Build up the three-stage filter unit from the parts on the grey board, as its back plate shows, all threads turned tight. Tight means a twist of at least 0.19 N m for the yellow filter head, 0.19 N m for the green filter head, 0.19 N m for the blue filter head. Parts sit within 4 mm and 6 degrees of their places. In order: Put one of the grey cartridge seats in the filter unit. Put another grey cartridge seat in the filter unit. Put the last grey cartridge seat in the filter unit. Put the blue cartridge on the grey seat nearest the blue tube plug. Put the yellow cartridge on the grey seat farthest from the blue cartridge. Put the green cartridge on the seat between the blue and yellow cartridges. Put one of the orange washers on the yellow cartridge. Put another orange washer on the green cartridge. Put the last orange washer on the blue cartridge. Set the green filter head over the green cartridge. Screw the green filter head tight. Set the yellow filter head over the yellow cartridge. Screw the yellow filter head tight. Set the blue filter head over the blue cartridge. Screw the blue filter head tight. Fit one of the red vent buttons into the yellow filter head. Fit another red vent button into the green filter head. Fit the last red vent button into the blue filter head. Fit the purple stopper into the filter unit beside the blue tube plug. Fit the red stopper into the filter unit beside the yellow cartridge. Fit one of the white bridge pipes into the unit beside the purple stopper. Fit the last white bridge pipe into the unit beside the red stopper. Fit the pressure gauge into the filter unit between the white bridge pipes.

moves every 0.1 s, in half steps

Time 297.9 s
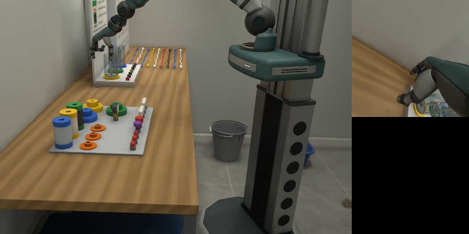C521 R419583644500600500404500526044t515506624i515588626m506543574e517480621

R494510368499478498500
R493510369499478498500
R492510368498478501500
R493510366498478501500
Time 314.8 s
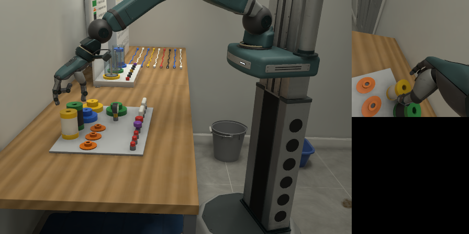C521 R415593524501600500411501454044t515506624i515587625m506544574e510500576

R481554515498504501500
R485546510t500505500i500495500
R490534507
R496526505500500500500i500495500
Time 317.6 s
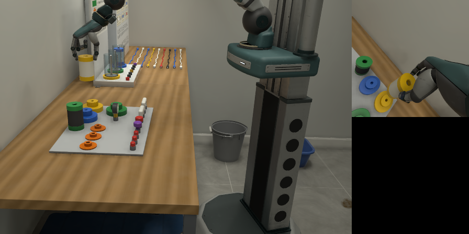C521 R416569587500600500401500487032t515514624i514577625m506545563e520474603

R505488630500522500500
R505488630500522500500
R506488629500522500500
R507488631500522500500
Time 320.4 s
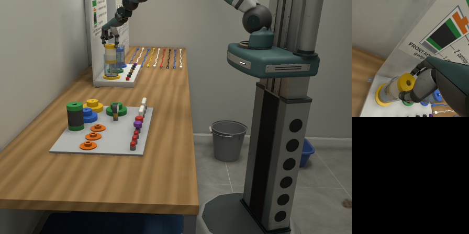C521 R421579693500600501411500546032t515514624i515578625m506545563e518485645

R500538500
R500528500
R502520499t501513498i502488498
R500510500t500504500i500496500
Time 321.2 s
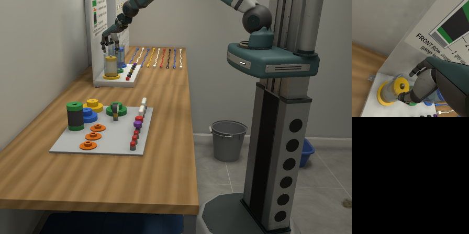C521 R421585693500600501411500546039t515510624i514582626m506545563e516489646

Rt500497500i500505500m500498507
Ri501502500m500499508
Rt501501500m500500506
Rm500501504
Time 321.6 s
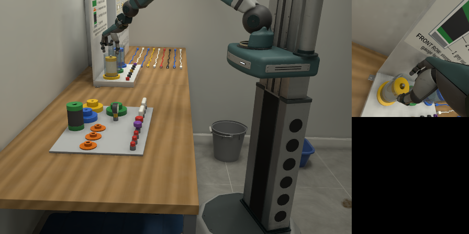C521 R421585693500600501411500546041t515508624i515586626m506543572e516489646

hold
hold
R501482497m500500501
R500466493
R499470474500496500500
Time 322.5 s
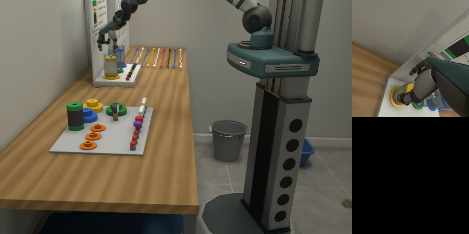C521 R420581675500600501408500538042t516508624i515586626m506544574e518482638

R493512376500480500500
R492512375500480500500
R493512374499480498500
R493512374500480500500
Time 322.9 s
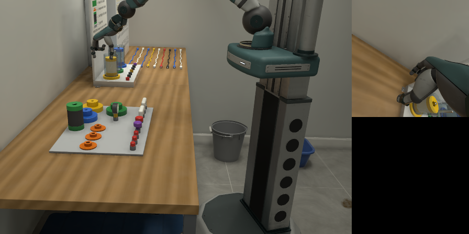C521 R419583649500600501403500524044t516506624i515587626m506544574e517479628

R493512374500480500500
R492512372500478500500
R492512372500478500500
R495514372499480498500
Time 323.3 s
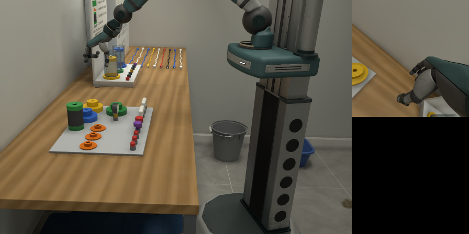C521 R417586622500600501400500507044t516506624i515587626m506544574e515478618

R493512374499480498500
R493512374498480501500
R493512374498480501500
R494512371500478500500
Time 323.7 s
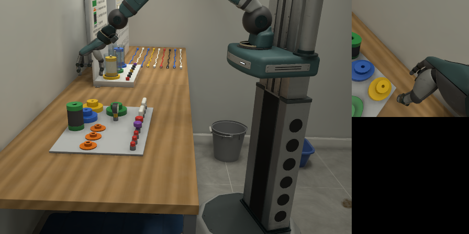C521 R416589595500600500400500492044t516506624i515587626m506544574e513481607

R495512372500478500500
R494512375500480500500
R494510375498482501500
R495512380498482501500
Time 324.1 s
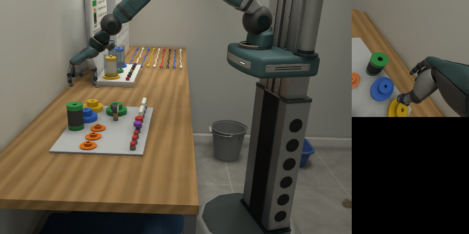C521 R414591568500600500403500476044t516506624i515587626m506544574e511487596

R496512389500484500500
R497510407500486500500
R498508426498490501500
R498508448498492501500
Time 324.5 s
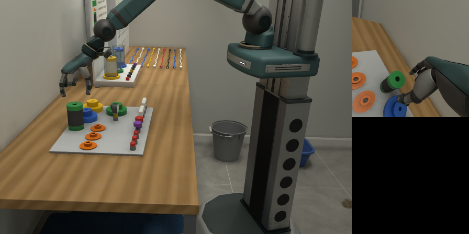C521 R413594548500600500406500466044t516506624i515587626m506544574e509494587

R500508464
R499504481
R501502494
hold
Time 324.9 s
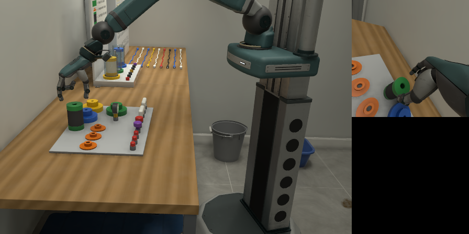C521 R413595543500600500407500464044t516506624i515587626m506544574e509496585

hold
R498512501
R498524501
R498528501
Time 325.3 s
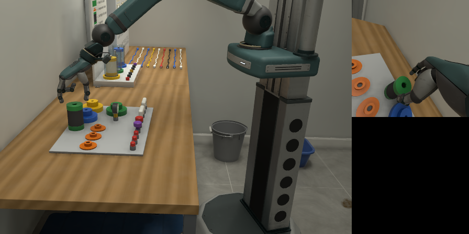C521 R413597543500600500407500464044t516506624i515587626m506544574e508497584

R498528501t500505500i500496500
R500524500
R500516500i500496500
Rt500504500i500496500
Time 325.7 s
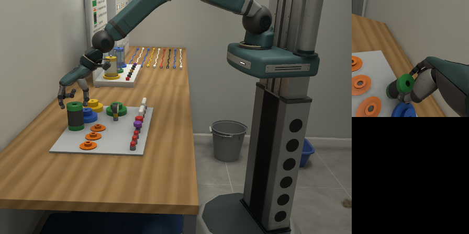C521 R413602543500600500407500464038t516511624i515584626m506544574e507500584

R501502502t500504500i500495500
hold
Rt500503500i500495500
R500500500500498500500t500502500i500497500
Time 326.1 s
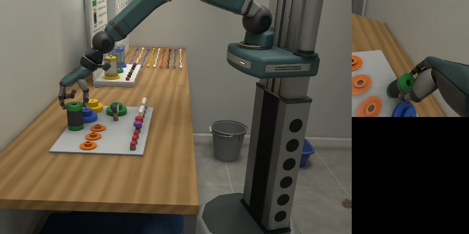C521 R413603543500600500407500464033t515513624i515579626m506544574e506500584

Rt500508499i500491499m500500498
R500500500500500500500t500514498i501486498m500500497
Rt501515498i502485498m500500497
R500496500t501517498i502483497m500500497
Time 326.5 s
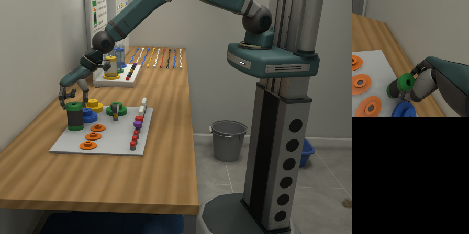C521 R413603543500600500407500464031t515515624i516578626m506544571e506501584

R500478500m500500497
R501458502m500500497
R501438509m500500497
R500428524500504500500
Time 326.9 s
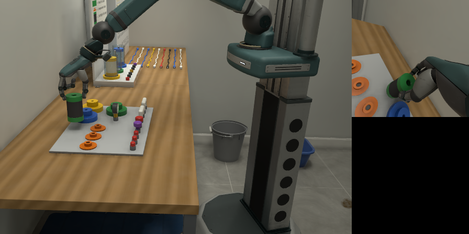C521 R413593545500600500407500464031t515515624i516578625m506544567e509495585

R501444558500508500500m500500497
R505466591500514500500
R508474614500518500500m500500497
R506472625500520500500
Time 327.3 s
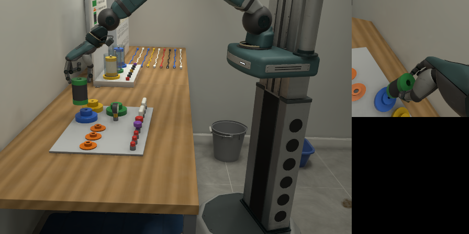C521 R414585565499600500403499475031t515515624i516578625m506544564e512485593

R506472629502520499500
R505472630502520499500m500501499
R506472632502522499500
R506472632501522497500
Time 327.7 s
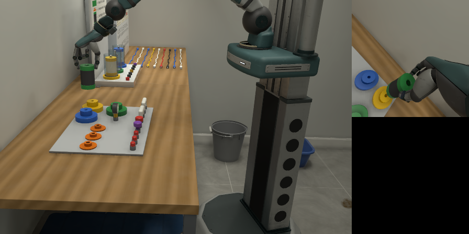C521 R416579593500600500400500491031t515515624i516578625m506545563e516477605

R506474632502522499500
R506472632500522500500
R506472632500522500500
R506472632500522500500
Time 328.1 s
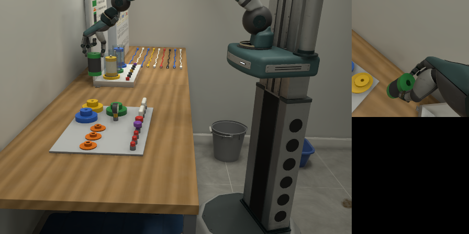C521 R417573621500600500400500508031t515515624i516578625m506545563e520473616

R506472632500522500500
R507472631500522500500
R508474632502522499500
R507474634502522499500
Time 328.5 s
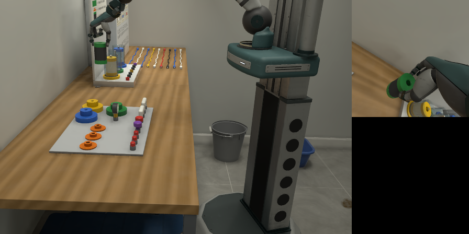C521 R418567649500600500403500525031t515515624i516578625m506545563e522472625

R507476634500522500500
R508476632501520502500
R508482632501520502500
R508490632500520500500
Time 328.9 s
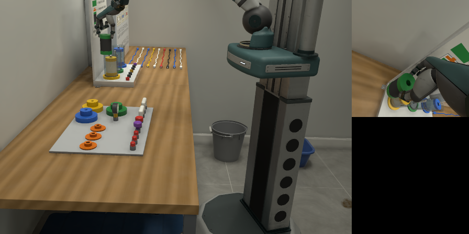C521 R419563677500600500408500540031t515515624i516578625m506545563e522475636

R507494634500520500500
R508498632500518500500
R509502630503518501500
R509502622501516502500
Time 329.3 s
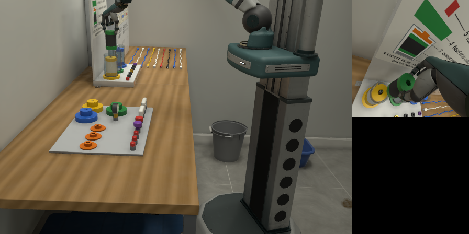C521 R421563705500600500415500552031t515515624i516578625m506545563e520484647

R507502602500514500500
R506504583500510500500t502517497i501484497
R505504557501506502500
R503504537501504502500
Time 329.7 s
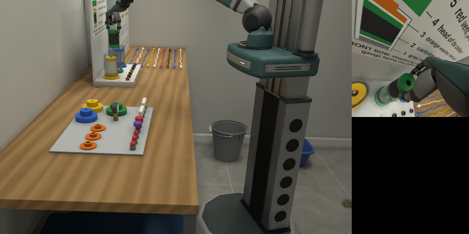C521 R422564721500600500419501558031t516515624i515578625m506545563e518494656

R504502519
hold
hold
hold
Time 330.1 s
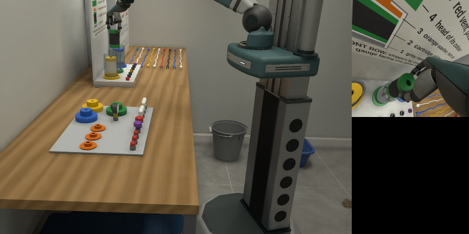C521 R422564722500600500419500559031t516515624i515578625m506545563e518496657

R498514501
R498530501
R498542501
R500546500
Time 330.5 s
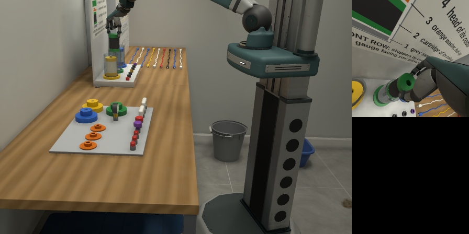C521 R422571723500600500419500559031t516515624i515578625m506545563e517498658

R502550499500498500500
R499550498
R499546498
R500538500500500500500
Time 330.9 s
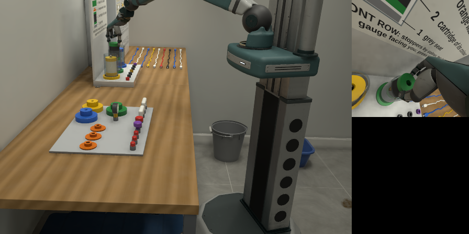C521 R422582723501600500419500558031t516515624i515578625m506545563e515502659

R500528500
R500520500t500513498i501488498
R500510500t500504500i500496500
Rt500499500i500501500
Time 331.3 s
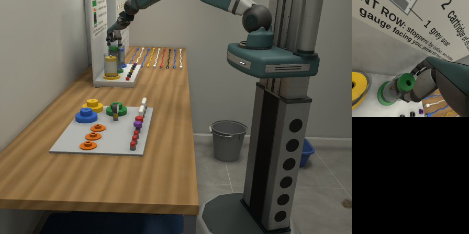C521 R421586723501600500419500558032t516514624i515579625m506545563e515505659

Rt500497500i500503500
Rt500495500i500505500
Rt500494500i500506500m500499505
Rt500496500i500504500m500498507
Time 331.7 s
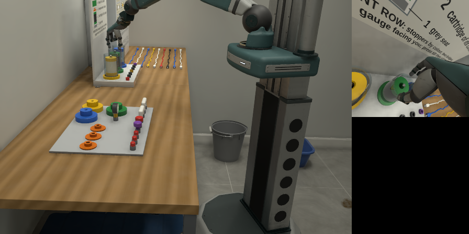C521 R422585723501600500419500558040t516509624i515584626m506544565e515505659

Rm500498508
Rm500500506
Rm500501504
Rt499501500
hold
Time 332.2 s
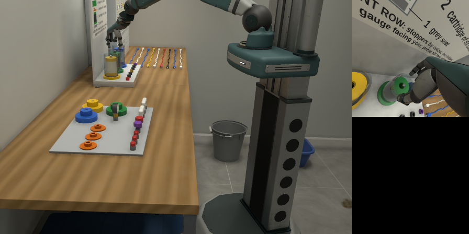C521 R422585723501600500419500558041t515508624i515585625m506544573e515505659

Rm500500501
R500496500
R502480499
R500464493
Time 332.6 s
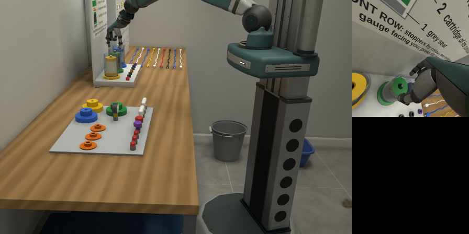C521 R422582723501600500419500558041t515508624i515585625m506544574e515504659

R502468467500496500500
R503486437500492500500
R506498406500488500500
R507504383500486500500
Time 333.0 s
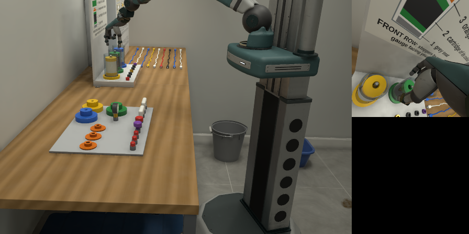C521 R423580707500600501415500553041t515508624i515585625m506544574e517493653

R507504372499484498500
R505504370499482498500t500505500i500494500
R504506368500482500500t500511500i500488500
R506508367500482500500t500511500i500488500
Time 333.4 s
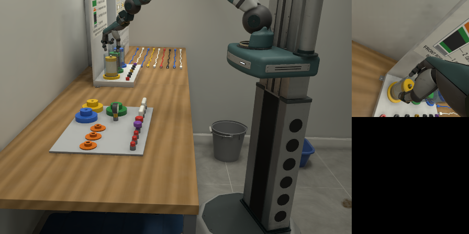C521 R424581679500600501409500541030t515515624i515577626m506544574e519481641

R506512367499480498500t500501500i500498500
R504516368499480498500t501506499i501494499m500500498
R504518368499480498500t500502500i500498500m500500501
R503518367500478500500t500503500m500500501
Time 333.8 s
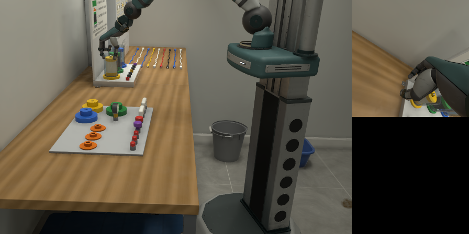C521 R426584651500600501403500526022t515520624i515572625m506543574e520476630

R505518366500478500500t500503500i500496500m500500501
R506518367499478498500t501510498i501489498m500500497
R506518367499478498500t500501500i500501500m499500500
R504520368498476501500m500500501
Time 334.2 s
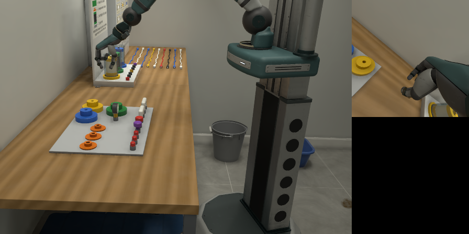C521 R427588622500600500400500508016t516525624i516568625m506543573e519474619

R506520367498476501500
R506520367500476500500
R506518367500476500500t500499500
R506518367498476501500
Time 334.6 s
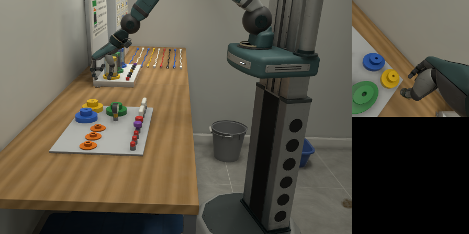C521 R428593594500600501401500490021t515522624i515572625m506543574e517476608

R508518366498478501500
R508518366499478498500
R508520366499476498500
R507520369500476500500
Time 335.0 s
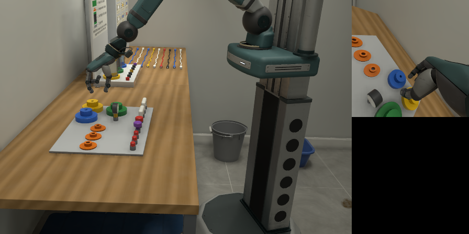C521 R430597566500600501404500472021t515522624i515572625m506543574e515480596

R508526371498478501500
R508532371498480501500
R507540379498480501500
R506544389500482500500
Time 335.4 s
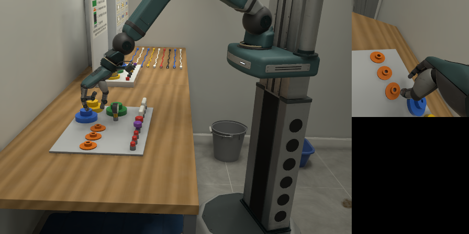C521 R431605540500600501409500457021t515522624i515572625m506543574e513489583

R507542408498486501500
R506538428498490501500
R504530453498494501500
R504524473500496500500
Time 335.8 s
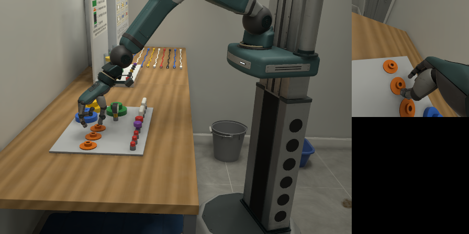C521 R432613526500600500413500451021t515522624i515572625m506543574e511499575

R501514487
hold
hold
hold
R500516500
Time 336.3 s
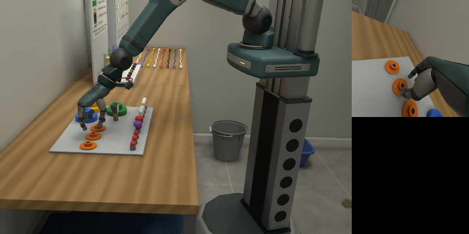C521 R432614525500600500413500451021t515522624i515572625m506543574e511501574

R500530500t500504500i500495500
R498532501
R499524503t500504500i500495500
R501512502498500501500t500504500i500495500
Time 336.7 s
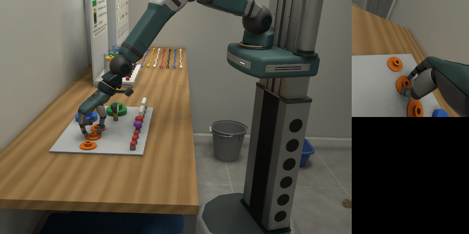C521 R432620525500600500413500451015t515525624i515568626m506543574e510505573

Ri500495500
Rt500503500i500494500
Rt500498500i500494500
hold
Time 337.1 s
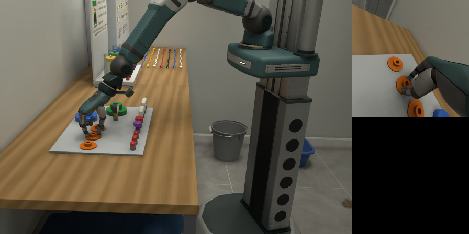C521 R432620525499600500413499451011t515527624i515563626m506543574e510505573

Rt501505499i501495498m500500499
Rt501513497i501492497m500500497
Rt501517496i502489496
R500498500t501515496m500500497
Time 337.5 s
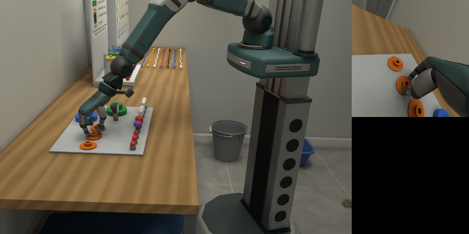C521 R432620525500600500413500451010t515528624i515561625m506544572e510505573

R500482500m500500497
R499460506500502500500t501513497i502488496m500500497
R497438524500504500500m500500497
R496430547500506500500
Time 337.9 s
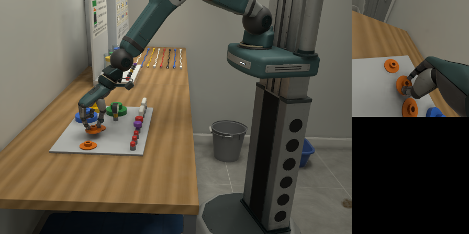C521 R432612527500600500412500452009t515528624i516562625m507544569e511499575

R494444579500512500500m500500497
R493462609501518497500
R492472622501520497500m500500497
R491476628500520500500
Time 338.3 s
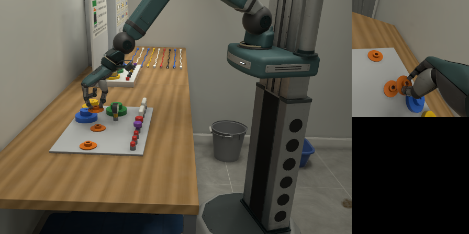C521 R430602548500600500407500463009t515528624i516562625m507544566e513487586

R492478629500522500500m500501497
R490476630500522500500
R490476630502522499500
R490478630502522499500
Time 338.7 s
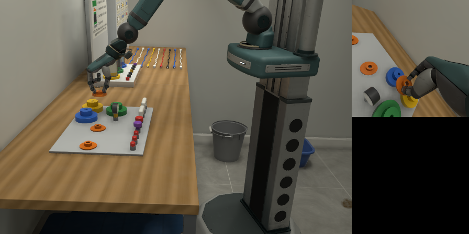C521 R429597576500600500402500479010t515528624i516562625m507545563e515480598

R490478630500524500500
R491476632500524500500
R491476632502524499500
R491478632502524499500
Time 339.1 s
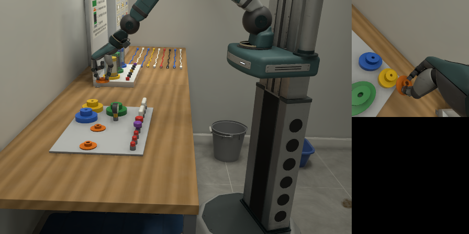C521 R427592604500600500400500497010t515528624i516562625m507545563e517476610

R490476630500524500500
R490476630500522500500
R491476632503522501500
R493476631500522500500
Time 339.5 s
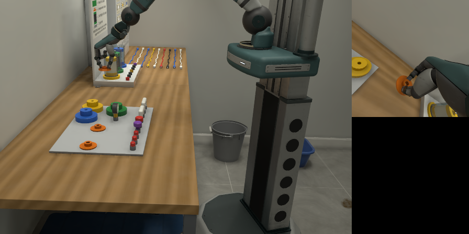C521 R425587631500600500401500515010t515528624i516562625m507545563e518475621

R493476631500522500500
R493478631500522500500
R493480631500520500500
R493480628503520501500
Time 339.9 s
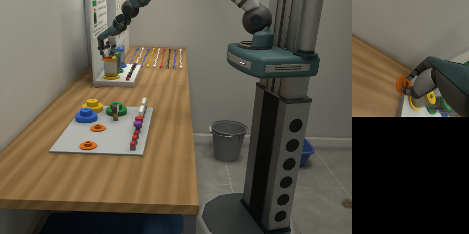C521 R423582659500600499405500531010t515528624i516562625m507545563e519477632

R494484625501518502500
R494492618500518500500
R496498600500514500500
R498504582501510502500
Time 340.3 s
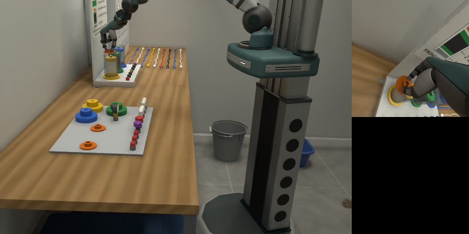C521 R421580684501600499410501544010t515528624i516562625m507545563e518483642

R498506557501508502500
R499508537
R501504519
hold
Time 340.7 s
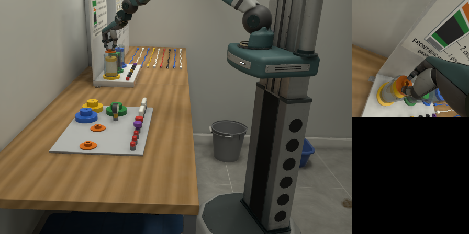C521 R421582693500600500412500547010t515528624i516562625m507545563e517487646

hold
R500500500500500500500
hold
R500502500
